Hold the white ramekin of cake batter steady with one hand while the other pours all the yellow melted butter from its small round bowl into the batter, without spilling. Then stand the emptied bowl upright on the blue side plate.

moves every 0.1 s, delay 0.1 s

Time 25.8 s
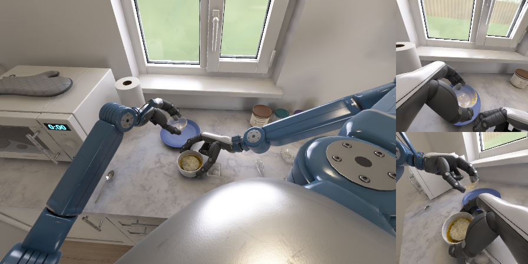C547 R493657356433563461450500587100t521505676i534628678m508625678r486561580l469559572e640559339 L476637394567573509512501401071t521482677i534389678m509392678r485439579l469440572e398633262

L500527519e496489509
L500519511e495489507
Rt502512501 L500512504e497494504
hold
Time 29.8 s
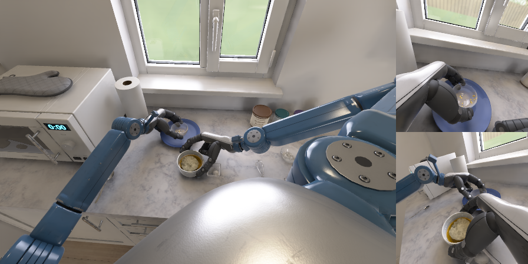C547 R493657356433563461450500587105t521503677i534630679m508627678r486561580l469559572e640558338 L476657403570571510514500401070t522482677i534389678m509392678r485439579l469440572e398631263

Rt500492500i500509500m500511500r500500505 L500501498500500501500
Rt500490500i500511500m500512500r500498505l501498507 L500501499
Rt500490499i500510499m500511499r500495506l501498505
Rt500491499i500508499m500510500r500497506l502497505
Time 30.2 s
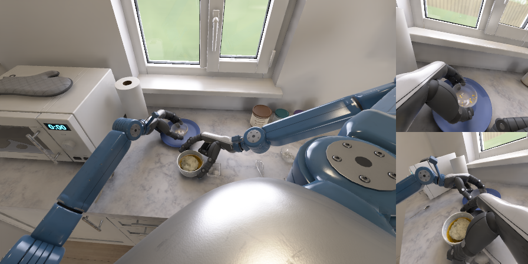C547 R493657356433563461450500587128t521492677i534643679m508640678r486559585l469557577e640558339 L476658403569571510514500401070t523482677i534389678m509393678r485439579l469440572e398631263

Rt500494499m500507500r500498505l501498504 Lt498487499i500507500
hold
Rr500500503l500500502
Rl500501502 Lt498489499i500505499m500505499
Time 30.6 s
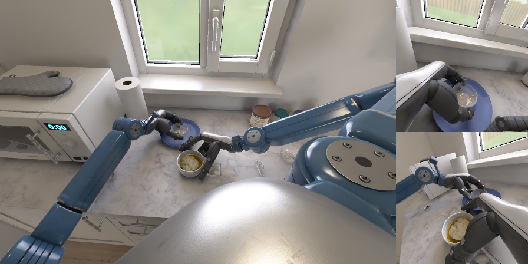C547 R493657356433563461450500587136t521484675i534648677m509649678r486556591l470554582e640558339 L476658403569571510514500401070t523482677i534390678m509393678r485439579l469440572e398631263

R501496499r500501502 Lt499495500i500502500m500502500
R503493500l500501502 L500500498t500501500i500499500m500499500
R506487502r500501501
R509480504 L501498498t500501500i500499500m500499500
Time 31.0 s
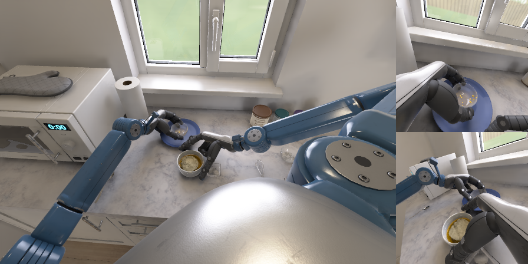C547 R494656356433563461450500587136t521484675i534648677m509649678r486557593l469556585e642557336 L476658403569571510514500401072t523483677i535388678m509392678r485439579l469440572e398631263

R514474506 Lt500501500m500499500
R518470507 Lt500502500i500498500m500497500
R520468508 L500497498t500505500i499494500m500493500r500501502l500501502
R522469509 Lt499508500i499491500m500488500r500502506l501503504
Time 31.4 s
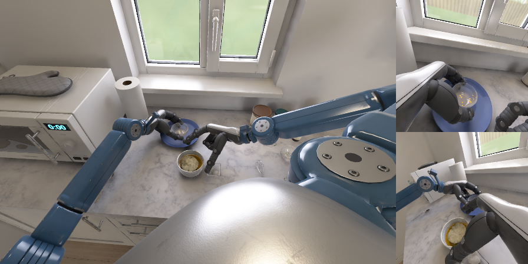C547 R501645360433564462450500587136t521484675i534648677m509649678r486557594l469556585e648549325 L476658403569571510514500401076t523485677i535387678m509389678r485439579l469440572e398631263

R521472510 L498495499t499509500i499489500m500487500r501505507l501503508
R520476509 L497492499t499510500i500490500m500487500r500502508l501501504
R514482506 L493485498i500492500r500500505l500500502
R509488503 L489479497t499503500r500499505l500500502
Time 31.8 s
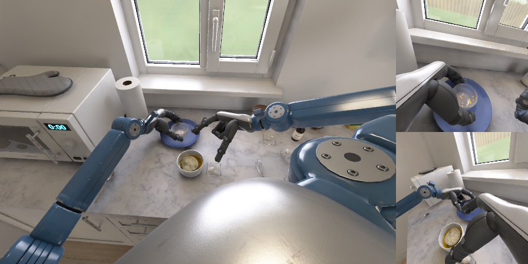C547 R510634364433564462450500587136t521484675i534648677m509649678r486557594l469556585e653546313 L475655403569571510514500401102t522496677i534373678m509373678r486443589l469443579e397630263

R504494501 L484472496t500499500r500500503
L480467495m500499500r500500503l501500502
L478463495t500499500r500501502l501500502e482483503
L477463495l501500502e481481504
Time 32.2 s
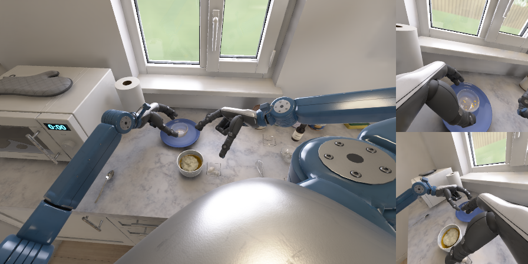C547 R512632365433563461450500587136t521484675i534648677m509649678r486557594l469556585e654547311 L468643402569571511515501401105t521497677i534370678m509371678r486442593l469443582e390626263

L477466496
L479470496l500501502
L484478496
L490486497
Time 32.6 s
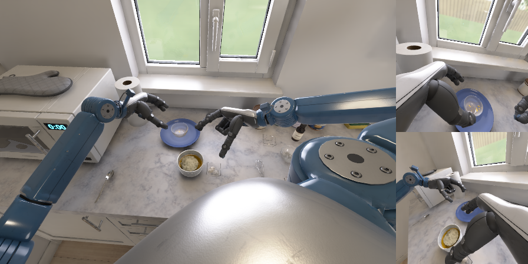C547 R512632365433563461450500587136t521484675i534648677m509649678r486557594l469556585e654547311 L458630401569572510515500401106t521497677i534370678m509370678r486443594l469444584e383620263

L496493498l501500500
hold
hold
hold
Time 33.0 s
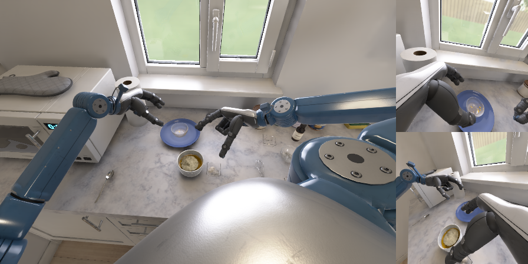C547 R512632365433563461450500587136t521484675i534648677m509649678r486557594l469556585e654547311 L457628400569572510514500401106t521497677i534370678m509370678r486443594l470444584e383619263

L500498498
hold
hold
hold
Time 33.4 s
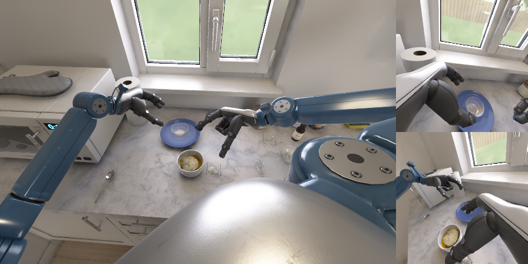C547 R512632365433563461450500587136t521484675i534648677m509649678r486557594l469556585e654547311 L457628400569571510514500401106t521497677i534370678m509370678r486443594l470444584e383619263

hold
hold
hold
hold
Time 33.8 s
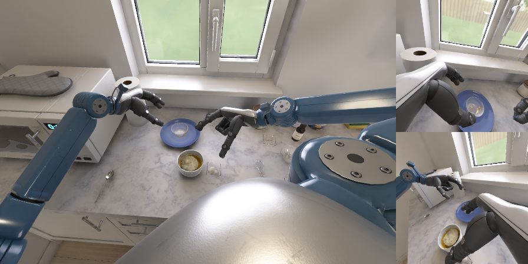C547 R512632365433563461450500587136t521484675i534648677m509649678r486557594l469556585e654547311 L457628400569571510514500401106t521497677i534370678m509370678r486443594l470444584e383619263

hold
hold
hold
hold
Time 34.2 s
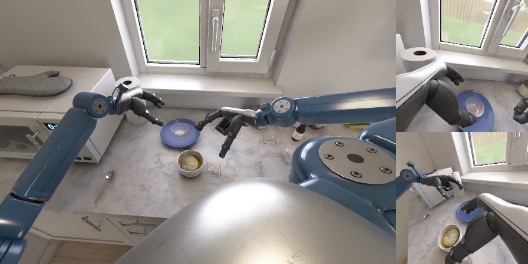C547 R512632365433563461450500587136t521484675i534648677m509649678r486557594l469556585e654547311 L457628400569571510514500401106t521497677i534370678m509370678r486443594l470444584e383619263

hold
hold
hold
hold
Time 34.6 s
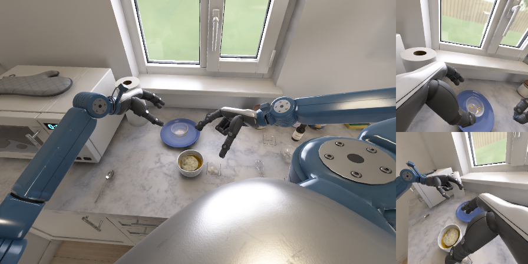C547 R512632365433563461450500587136t521484675i534648677m509649678r486557594l469556585e654547311 L457628400569571510514500401106t521497677i534370678m509370678r486443594l470444584e383619263

hold
hold
hold
hold
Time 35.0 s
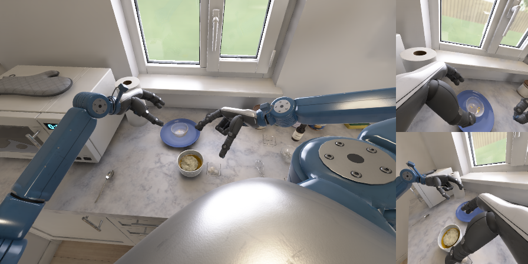C547 R512632365433563461450500587136t521484675i534648677m509649678r486557594l469556585e654547311 L457628400569571510514500401106t521497677i534370678m509370678r486443594l470444584e383619263

hold
hold
hold
hold
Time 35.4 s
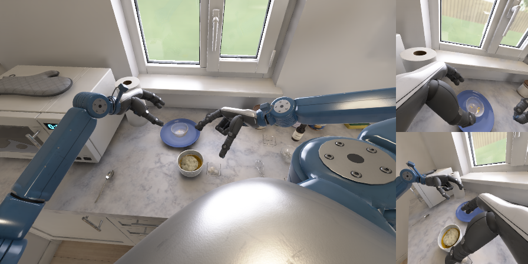C547 R512632365433563461450500587136t521484675i534648677m509649678r486557594l469556585e654547311 L457628400569571510514500401106t521497677i534370678m509370678r486443594l470444584e383619263

hold
hold
hold
hold
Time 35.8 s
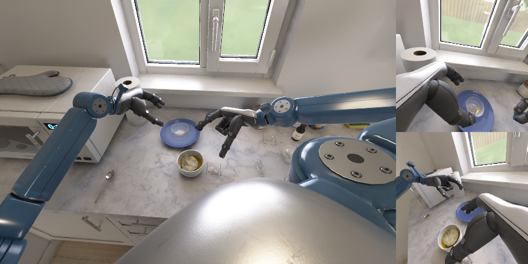C547 R512632365433563461450500587136t521484675i534648677m509649678r486557594l469556585e654547311 L457628400569571510514500401106t521497677i534370678m509370678r486443594l470444584e383619263

hold
hold
hold
hold
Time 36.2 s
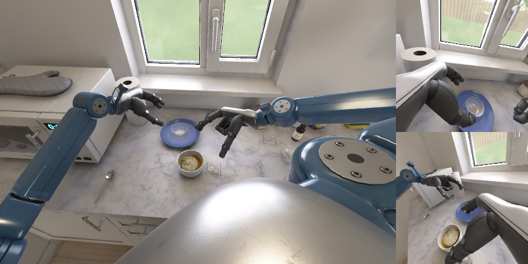C547 R512632365433563461450500587136t521484675i534648677m509649678r486557594l469556585e654547311 L457628400569571510514500401106t521497677i534370678m509370678r486443594l470444584e383619263

hold
hold
hold
hold
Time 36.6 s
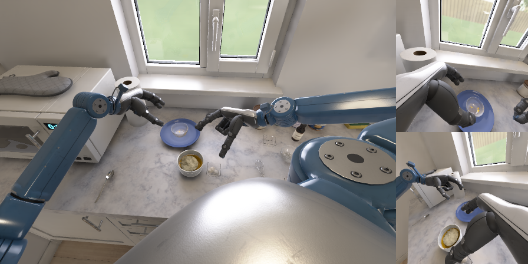C547 R512632365433563461450500587136t521484675i534648677m509649678r486557594l469556585e654547311 L457628400569571510514500401106t521497677i534370678m509370678r486443594l470444584e383619263

done
